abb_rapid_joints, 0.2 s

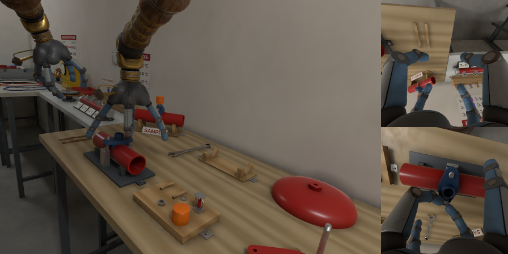R joints 18 54 -108 80 55 -70 19, 571 42 977, 0 -1 -100, 57 82 0, 12, tips 0 -15 162, 124 0 174, 0 17 163, -116 0 177. L joints -63 49 127 123 -16 -75 -120, 499 406 1087, 39 15 -91, -70 69 -19, 110, tips 0 65 179, 64 0 179, 0 -65 179, -65 0 178. Torso joints 721. Base. Camera 199 -593 1238, 69 67 -29, 71 -69 9
T_ROB_R: MoveAbsJ [17.8,54.3,-107.9,79.9,54.9,-69.8,19.2], vmax, fine, tool0;
T_ROB_R: g_MoveTo 11.9;
T_ROB_R: Set_thumb [0.0,-14.8,162.1];
T_ROB_R: Set_index [124.0,0.1,174.0];
T_ROB_R: Set_middle [-0.2,16.7,163.0];
T_ROB_R: Set_ring [-115.7,-0.2,177.2];
T_ROB_L: MoveAbsJ [-63.0,48.7,127.2,123.2,-15.8,-74.9,-120.4], vmax, fine, tool0;
T_ROB_L: g_MoveTo 109.6;
T_ROB_L: Set_thumb [0.0,64.6,178.8];
T_ROB_L: Set_index [64.4,0.2,178.6];
T_ROB_L: Set_middle [0.0,-64.6,178.6];
T_ROB_L: Set_ring [-64.6,0.3,178.5];
Set_torso [721.4];
Set_base [0.0,0.0,0.0];

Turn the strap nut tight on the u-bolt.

T_ROB_R: MoveAbsJ [16.2,57.6,-111.7,79.7,58.6,-66.4,-4.1], vmax, fine, tool0;
T_ROB_R: g_MoveTo 17.3;
T_ROB_R: Set_thumb [0.0,-17.8,162.1];
T_ROB_R: Set_index [123.9,0.1,174.1];
T_ROB_R: Set_middle [0.3,19.7,163.0];
T_ROB_R: Set_ring [-115.6,-0.2,177.3];
T_ROB_L: MoveAbsJ [-63.0,48.7,127.2,123.2,-15.8,-74.8,-120.5], vmax, fine, tool0;
T_ROB_L: g_MoveTo 110.2;
T_ROB_L: Set_thumb [0.0,64.4,178.7];
T_ROB_L: Set_index [64.5,0.2,178.6];
T_ROB_L: Set_middle [0.0,-64.9,178.6];
T_ROB_L: Set_ring [-64.9,0.3,178.5];
Set_base [-0.1,0.0,0.0];
